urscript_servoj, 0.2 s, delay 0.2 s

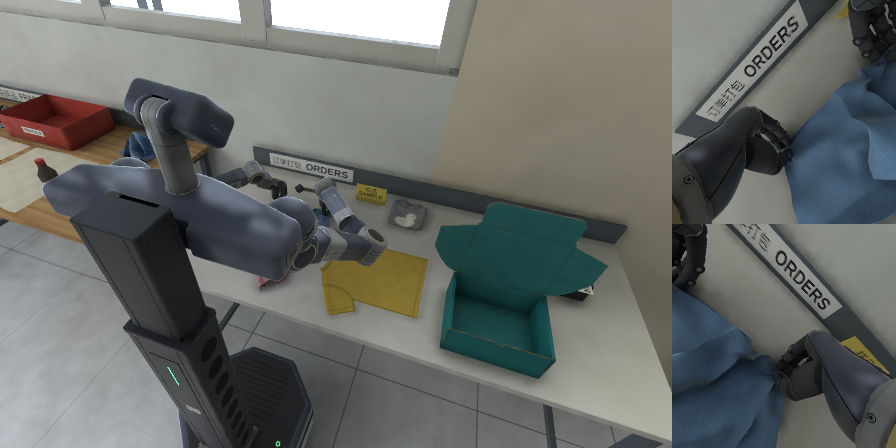R joints 29 59 -79 74 35 -59 38, 623 -101 15, 2 1 -100, 98 17 2, 4, tips 16 37 123, 21 55 125, 4 57 125, -12 52 122, -27 53 109. L joints 29 53 -71 75 30 -62 32, 615 105 14, 1 -1 -100, -98 18 -1, 1, tips 16 -40 123, 21 -55 124, 4 -57 124, -13 -53 121, -27 -55 109. Torso joints 545. Base. Camera -417 -473 923, 72 22 -66, 33 -94 4
servoj([0.4987, 1.0342, -1.3846, 1.2828, 0.6172, -1.0214, 0.6686]) # right
rq_move(243) # right
set_thumb([0.016, 0.037, 0.123]) # right
set_index([0.021, 0.055, 0.125]) # right
set_middle([0.004, 0.057, 0.125]) # right
set_ring([-0.012, 0.052, 0.122]) # right
set_little([-0.027, 0.053, 0.109]) # right
servoj([0.4976, 0.9219, -1.2418, 1.3176, 0.5316, -1.0869, 0.5593]) # left
rq_move(253) # left
set_thumb([0.016, -0.040, 0.123]) # left
set_index([0.021, -0.055, 0.124]) # left
set_middle([0.004, -0.057, 0.124]) # left
set_ring([-0.013, -0.053, 0.121]) # left
set_little([-0.027, -0.055, 0.109]) # left
set_torso([0.545])
set_base([0.000, 0.000, 0.0000])

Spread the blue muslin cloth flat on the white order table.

servoj([0.5187, 1.0534, -1.3682, 1.3577, 0.6045, -1.1138, 0.7185]) # right
rq_move(255) # right
set_thumb([0.015, 0.041, 0.122]) # right
set_index([0.021, 0.052, 0.124]) # right
set_middle([0.004, 0.055, 0.124]) # right
servoj([0.5197, 0.9506, -1.2436, 1.3867, 0.5333, -1.1708, 0.6167]) # left
rq_move(255) # left
set_thumb([0.016, -0.042, 0.122]) # left
set_index([0.021, -0.053, 0.124]) # left
set_middle([0.004, -0.057, 0.125]) # left
set_little([-0.027, -0.054, 0.109]) # left
set_torso([0.546])
